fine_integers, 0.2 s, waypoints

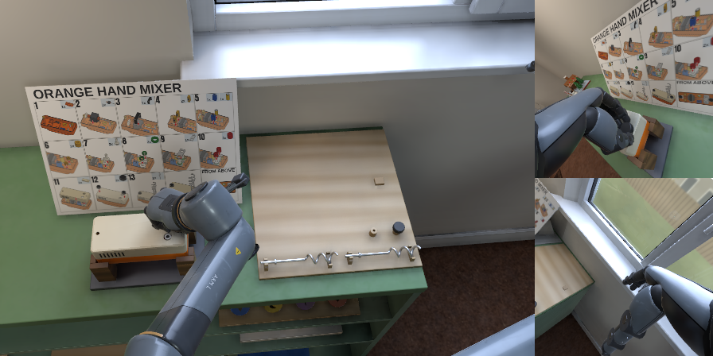R 421 -330 405, 0 0 -100, 100 0 0, 96, tips 17 -13 122, 29 106 123, 6 107 125, -18 107 121. L 558 334 155, 0 -1 -100, -83 -55 0, 17, tips 17 -30 123, 25 -63 125, 6 -62 124, -13 -41 58. Camera 104 381 1011, 48 -24 -84, -41 -91 4
42062,-33027,40516,-22247,-22143,-17,9600,1686,-1274,12192,2906,10600,12348,560,10702,12460,-1797,10681,12108,55819,33428,15511,27642,-14814,111,1664,1685,-2964,12328,2498,-6328,12469,560,-6228,12420,-1335,-4094,5817

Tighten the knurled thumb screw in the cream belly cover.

42082,-33103,40476,-22253,-22140,-15,9600,1682,-1267,12195,2905,10593,12350,560,10697,12462,-1797,10676,12109,55823,33303,15503,23831,-20373,78,148,1875,-4839,11731,2398,-5278,12172,560,-5507,12148,-1328,-4135,5697
